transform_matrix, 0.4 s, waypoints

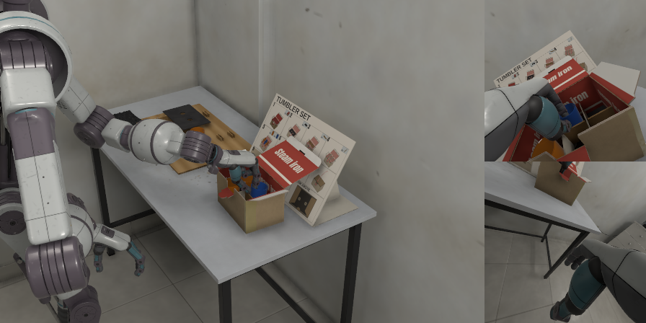R 171 -190 685, 0 1 -100, 91 -42 0, 97, tips 22 -1 153, 30 117 154, 6 117 154. L 633 -136 818, 28 -1 -96, -96 -8 -27, 0, tips 21 -46 152, 25 -68 155, 9 -56 79. Base. Camera -42 -1665 1926, 33 79 -52, 92 -40 -1
right matrix: 0.424 0.906 0.002 0.171 0.906 -0.424 0.007 -0.190 0.007 -0.001 -1.000 0.685; gripper: 0.097; thumb: 0.022 -0.001 0.153; index: 0.030 0.117 0.154; middle: 0.006 0.117 0.154
left matrix: 0.073 -0.958 0.276 0.633 -0.997 -0.081 -0.015 -0.136 0.036 -0.274 -0.961 0.818; gripper: 0.000; thumb: 0.021 -0.046 0.152; index: 0.025 -0.068 0.155; middle: 0.009 -0.056 0.079
base: 0.000 0.000 0.000

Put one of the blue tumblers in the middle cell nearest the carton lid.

right matrix: 0.424 0.906 0.002 0.170 0.906 -0.424 0.007 -0.189 0.007 -0.001 -1.000 0.685; gripper: 0.098; index: 0.030 0.116 0.155
left matrix: 0.073 -0.958 0.277 0.633 -0.997 -0.081 -0.014 -0.136 0.036 -0.275 -0.961 0.817; gripper: 0.003; thumb: 0.022 -0.040 0.153; index: 0.024 -0.073 0.154; middle: 0.009 -0.056 0.078
